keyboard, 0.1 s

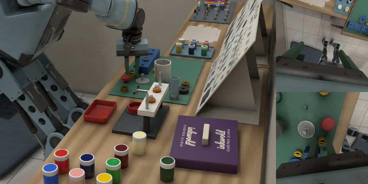R -18 681 1522, 0 100 0, -100 0 -6, 23. L 19 347 1951, 0 100 0, -26 0 -96, 110. Camera 703, 0 45 89, 100 -1 0

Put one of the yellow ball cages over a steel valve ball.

R> r4 x4
